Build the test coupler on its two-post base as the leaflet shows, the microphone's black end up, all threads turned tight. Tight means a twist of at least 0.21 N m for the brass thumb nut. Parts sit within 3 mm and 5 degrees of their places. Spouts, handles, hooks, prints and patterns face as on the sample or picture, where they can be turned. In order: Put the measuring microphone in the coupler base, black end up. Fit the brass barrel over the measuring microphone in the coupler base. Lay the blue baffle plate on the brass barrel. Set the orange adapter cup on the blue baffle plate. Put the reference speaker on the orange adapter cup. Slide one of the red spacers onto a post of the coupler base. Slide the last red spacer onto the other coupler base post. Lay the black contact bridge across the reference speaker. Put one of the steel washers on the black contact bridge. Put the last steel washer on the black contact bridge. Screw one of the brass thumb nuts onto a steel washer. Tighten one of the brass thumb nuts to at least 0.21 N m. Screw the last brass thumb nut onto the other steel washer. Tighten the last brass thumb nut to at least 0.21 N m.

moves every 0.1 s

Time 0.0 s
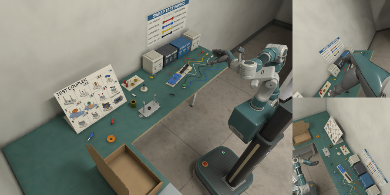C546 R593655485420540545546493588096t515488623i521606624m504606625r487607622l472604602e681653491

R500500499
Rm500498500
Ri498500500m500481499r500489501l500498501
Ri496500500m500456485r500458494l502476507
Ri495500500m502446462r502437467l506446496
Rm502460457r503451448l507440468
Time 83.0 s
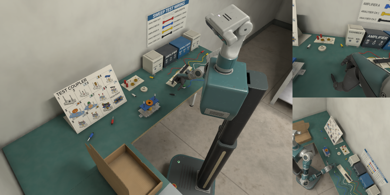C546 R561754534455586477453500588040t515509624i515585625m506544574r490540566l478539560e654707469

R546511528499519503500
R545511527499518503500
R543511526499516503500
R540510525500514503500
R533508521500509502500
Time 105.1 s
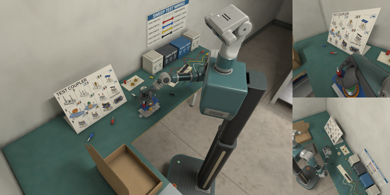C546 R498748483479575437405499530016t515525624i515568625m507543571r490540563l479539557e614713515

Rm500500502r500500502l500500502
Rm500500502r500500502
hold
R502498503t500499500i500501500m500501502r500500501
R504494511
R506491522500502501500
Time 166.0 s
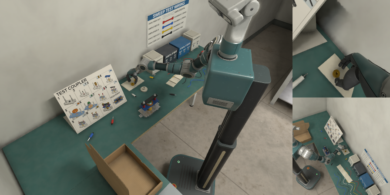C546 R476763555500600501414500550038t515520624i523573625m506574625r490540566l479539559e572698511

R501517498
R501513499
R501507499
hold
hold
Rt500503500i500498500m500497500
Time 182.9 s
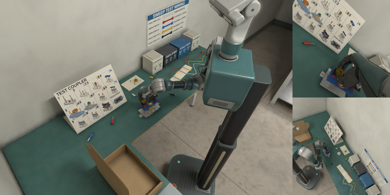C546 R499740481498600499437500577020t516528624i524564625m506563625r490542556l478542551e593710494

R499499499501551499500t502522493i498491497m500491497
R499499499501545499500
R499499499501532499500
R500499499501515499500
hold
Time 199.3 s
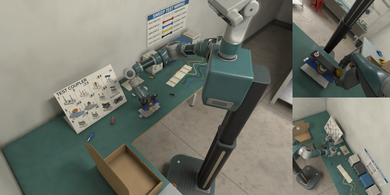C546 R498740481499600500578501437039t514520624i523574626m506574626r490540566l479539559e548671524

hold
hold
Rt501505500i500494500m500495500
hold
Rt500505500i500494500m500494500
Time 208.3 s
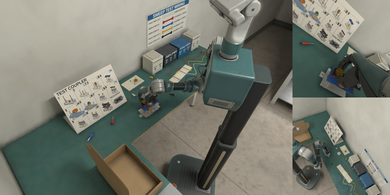C546 R499740482499600500440499580020t514528624i525563625m506563625r490543555l478542551e593711489

R498499497500551500500
R498499497501544499500e467503460
R498499497501530499500t508524492
R498499497500514500500
hold
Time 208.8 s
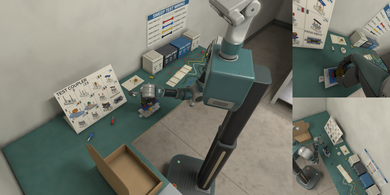C546 R499740482498600500491500600020t514528624i525563625m506563625r490543555l478542551e581713473

hold
Rt507522493
Rt503511497i499495498m500496498
R497499498500498499500t499500500i500501500m500500501
R497499498500496499500t500499500m500501500
R498499498500490500500t501499500i500502500m500502500
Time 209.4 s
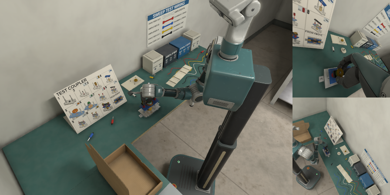C546 R499740482499600500489500599023t513526624i525564625m506564626r490543555l478542551e581713473

R499500498501473500500t501499500i500503500m500502499
R500500498501455500500t501498500i500504500m500502499e529496545
R502499498500447500500t501492500i500508500m500508500r500499502l500499501
R503499499500445500500i499507500r500498506l501498505e529482563
R501500498500444500500t500496500r500498504l500498504
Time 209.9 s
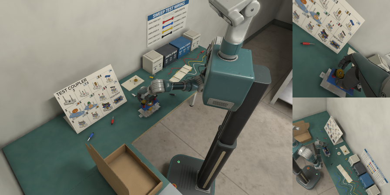C546 R498740482499600500424499565038t515519625i524572625m506573625r490542558l478541552e594709495

R501500497500444500500t500500499r500499507l501498506
R501500497500445500500t500501500r500499505
R501499498500445500500t500501500r500499505l501500504
R501499499500447500500r500500502
R501499499499449500500r500500501l500500501
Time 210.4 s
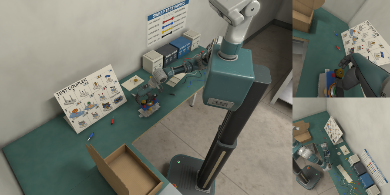C546 R498741481500600501404500472040t515519624i524574625m506574625r490540566l479539559e595690525

R500499498499449500500e469454537
R500499499499449500500e460453531
R500499502500451500500e460466517
R500499501500452500500
R501499498499450500500
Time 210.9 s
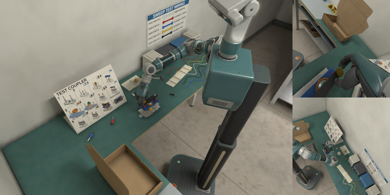C546 R498741482499600502461501408040t515519624i524574625m506574625r490540566l478539560e577673537

R501499498499448500500
R500499499500446500500
R500498499501445499500
R500499499501447499500e455495478
R500499499501453499500
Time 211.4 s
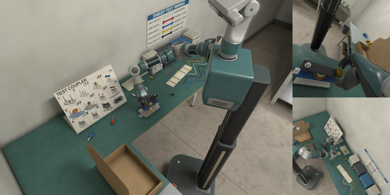C546 R498741481499600500553501415040t515519624i524574625m506574625r490540566l478539560e555673527

R500499500501465499500
R501499500501482500500
R501499499501494500500
hold
hold
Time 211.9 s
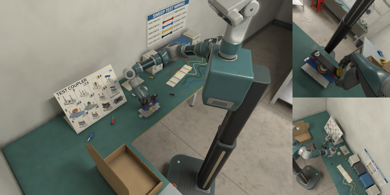C546 R498740481499600501578501437040t515519624i524574625m506574625r490540566l478539560e548672523

R500500499500501500500t500504500i500496500m500496500
Rt500505500i500495500m500495500
Ri500495500m500495500
R502499499t500504500i500495500m500495500
R502499499500501500500t500504500i500495500m500495500
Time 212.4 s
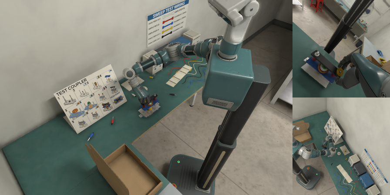C546 R498740481499600501577501437028t515524624i524568625m506568625r490540566l478539560e549672523

R501499499500502500500t500504500i500495500m500495500
R500500499500505500500t500504500i500495500m500495500
R500500499500511500500t501511497i499495498m500495497r500500499l501500499
R501500499500528500500t502523492i498489496m499489495r500500497l501500497
R501500499500545501500t504533487i497484494m499485493e533502520
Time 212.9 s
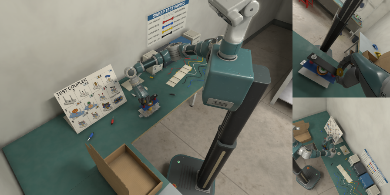C546 R498740481500600501562501422021t515528624i524564625m506564625r490540565l479539558e553673526

R501500498500553501500t504531487r500500497l501500497
R501499498500555500500t504531487i497483494m500484493r500500497
R501500497500555500500l500500498
R501500497500554500500r500500497l500500498
R501500498500551501500
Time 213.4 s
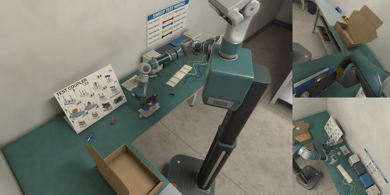C546 R498740482500600501469501405020t514529624i523564625m506564625r490540560l479539555e575673536

R500500497500548501500r500501497l500501498e536510502
R500500497500547501500e539529487
R500500497499549500500e540543473
R500500498500551500500t505532487r500501498l500501499e534545464
R499500498501554500500
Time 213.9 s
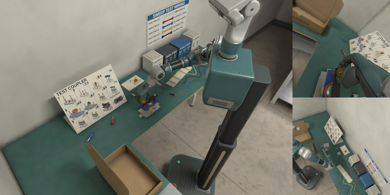C546 R499740481500600500407500463020t513529624i523563625m506564625r490541557l478540552e594688528

R499500499501556500500
R499500499500556501500t507533487i498485495r500502499l500501499
R499500499501556500500
R499499499501556500500
R499499499501554499500
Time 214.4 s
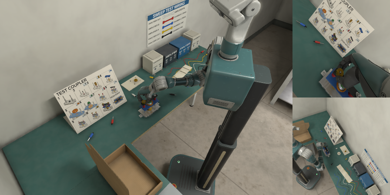C546 R499741481499600499419499559020t514528624i524562625m506563625r490543556l478542551e596709497

R499500499500548499500e473515451
R499499499500541499500e472507465
R500499499501534499500
R499499498501528499500
R500499498501523499500t509533486r499500500
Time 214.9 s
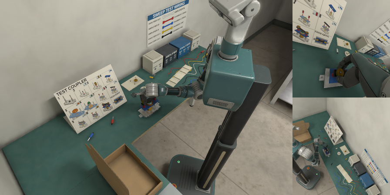C546 R499741481498600500476499597019t512528624i524562625m507564625r490543556l478542551e584713477

R500499498500516499500
R500499498500508499500
hold
Rt511533486
hold
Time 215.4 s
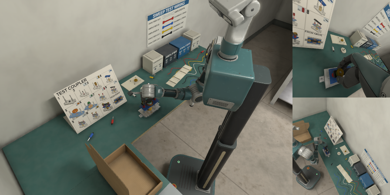C546 R499741481499600500491499600019t512528624i524562625m507564625r490543556l478542551e581713472

Rt507519494i498492497m499491496
Rt500502500i500499500m500499500
R500499498500498500500t499499500i500501500m500501500
R500499498500496500500t500499500i500502500m500502500
R501500498500488500500t501499500i500502500m500502500e507500515
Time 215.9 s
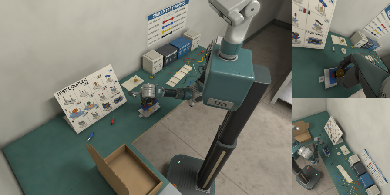C546 R498740482499600500488499599024t511526624i524563625m506566625r490543556l478542551e581713473

R500500498500473500500t501499500i500503500m500502500
R501500499500462500500t501494500i500507500m500507500r500499502l500499501
R502499499500459500500t502494500i500507500m500506500r500498506l501498505
R502500499500458500500t502496500m500503500r500499504l501499504e523487547
R500500498501458500500t502500500l501498504
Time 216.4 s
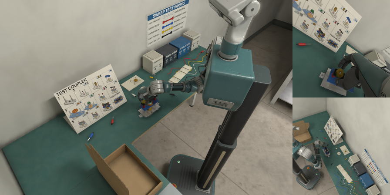C546 R498740482499600500432499573037t514520624i524571625m506573625r490541560l478540555e592710492

R500500498500460500500i499501500r501498504l501498503
R501500498500465500500
R501499499500474500500l500500502
R501499499500487500500r500500502
hold
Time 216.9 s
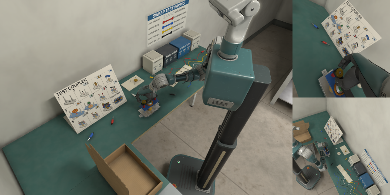C546 R498740482500600501404499529036t515521624i523572625m506572625r491539565l479538558e597702509

Rl500501501
Rr499501501
Rt500505500i500496500m500495500
R501500499
Rt500505500i500496500m500495500
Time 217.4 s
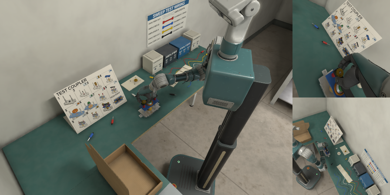C546 R499741482500600501404499529028t515525624i523569625m506568625r490540566l478539559e597702509

Rt500504500i500496500m500495500
R501499498t500499500i500496500m500495500
R501499498500501501500t500499500i500496500m500495500
Ri500496500m500500499
R502500498500501500500i500495500
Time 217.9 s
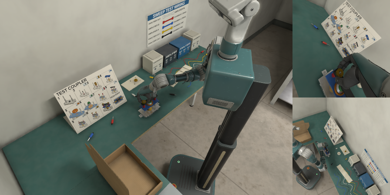C546 R499740481499600500405499530025t515525625i524564626m506565626r490540566l478539559e598702509

R502500498500502500500t501506499i500498499m500496498
R501500498500503500500t502517496i499493498m499489497r500500498l501500498
R501500499500505500500t503528490i498487495m499484494r500500497
R501500499500509500500t503532487i498484494m499482492l501500497e498503494
R501499499500511500500t503525491i498488495m500486494r500500497
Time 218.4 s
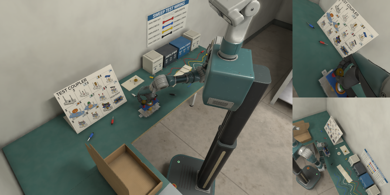C546 R499741481499600500408499540019t514529624i524562625m506564625r490540563l479540557e597704507

R501499499500512500500r500500497l501500498
R501499499500512500500t504523492i497489496r500500497l500500498
R501499499500511500500t505526490i498488496m499484493r500500497l500500498
R501499499500508500500t506530488i497486495m499482492l500500498
Rt507531488r500501497l500501498
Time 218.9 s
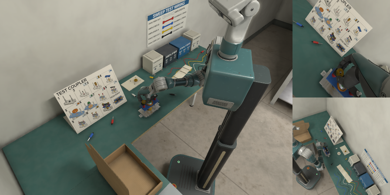C546 R499741481498600500416499555020t512529624i524562625m507564626r490540559l479540553e596707500

Ri497486495l500501498
Rt508531487m498481491
hold
R501499499501502500500t509531487r500501499l500501499
R501499499500506500500
R501499499500509500500
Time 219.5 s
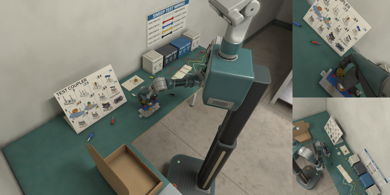C546 R499741481498600500419499558020t513528624i524562625m508564625r490541557l478542551e596708499

R501499499500510500500m497481491r500502499
R501499498500508500500
hold
hold
R501499499500505500500
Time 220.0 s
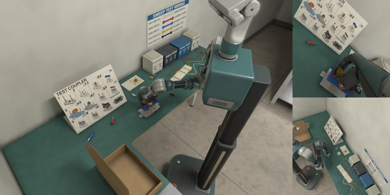C546 R499741481498600500425499566019t513529624i524563625m506564626r490543556l478542551e595709495

R501499499500509500500
R501499499500510500500
R501499499500509500500t509531488
R501499499500506500500
hold
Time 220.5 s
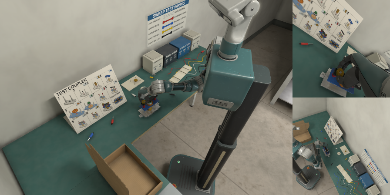C546 R499741481498600500434499576019t513529624i524563625m506564625r490543556l478542551e593711491

hold
R501499499500505499500
R501499499500509499500
R501499499501510500500t510531487
R501499499501509500500
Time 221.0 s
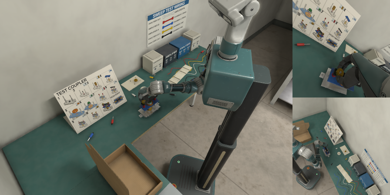C546 R499741481499600500442499581019t513529624i524562625m506564625r490543556l478542551e591712487

R501499499500506500500
hold
hold
R501499499500501500500
R501499499500502500500
R501499499500505500500
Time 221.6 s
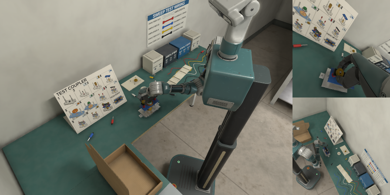C546 R499741481499600500447499585019t513529624i524562625m506564625r490543556l478542551e590712486

R501499499500508500500
R501499499500510500500e493502493
R501499499500510500500t511531487m499480490
hold
R501499499500503500500
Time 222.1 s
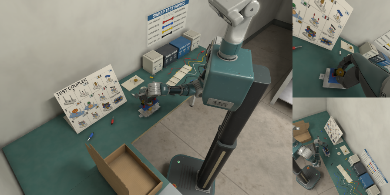C546 R499741481499600500457499591019t513529624i524562625m505564625r490543556l478542551e588713482

hold
hold
R501499499500505500500
R501499499500509500500
R501499499500511500500
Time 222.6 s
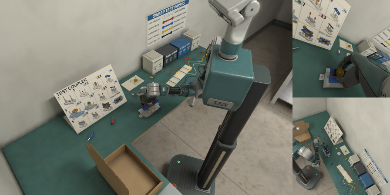C546 R499741481499600500465499594019t513529624i524562625m505563625r490543556l478542551e587713480

R501499499500510500500t512531487i497485495
hold
R501499498501503500500
hold
hold
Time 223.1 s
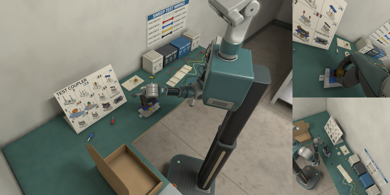C546 R499741481498600501471499596019t513529624i525562625m505564625r490543556l478542551e585713478

R501499499499504500500
R501499499499506500500
R501499499500507500500t513532487i496485494
R501499499500507500500
hold
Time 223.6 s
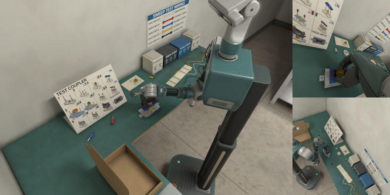C546 R499741481498600500479499598020t513528624i524562625m505564625r490543556l478542551e584713476

hold
Rt511525491i498489496m500485493
Rt504509498i499496499m500495498
Rt500499500i500501500m500501500
Rt500499500m500501500
Rt501498500i500502500m500501500
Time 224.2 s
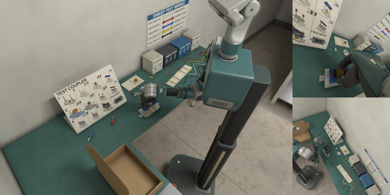C546 R499741481498600500480499598025t512526624i524565625m505566626r490543556l478542551e584713475

Rt501498500i500502500m500502500
Rt501495500i499505500m500505500r500499501l500499501
Rt501495500i499507500m501506500r500499502l500500503
Rt502497500i500505500r500498506l500499503
Rr500499504l501498506
Rr500499507
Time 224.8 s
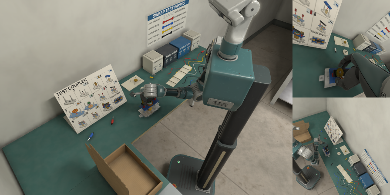C546 R499741481498600500480500598036t514521624i524572626m506572626r490541561l478540555e583713475

Rl500500503
Rr500499503l500500502
Rr500500501
hold
hold
R501490500t500499501i500502500m500502500
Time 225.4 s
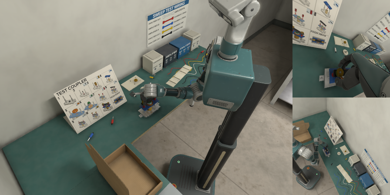C546 R499740481499600500480500598036t515521624i524572626m506572626r490540566l478539559e583713475

R500481505
R497480518501497500500t500499500i500501500
R494486532501492500500e498495528
R492496543500489499500e504493536
R491504548500487500500e508492537
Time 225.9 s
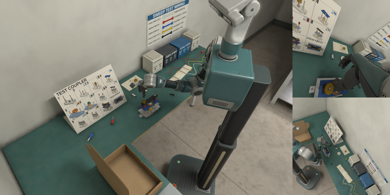C546 R496734497499600500469499595039t515520624i524574626m506574626r490540566l478539559e582711485

R491510549500485500500e512491536
R491512547500484500500e513489535
R491514547500484500500e512487534
R491515547501484501500e511486533
R491515547501484501500e509485532
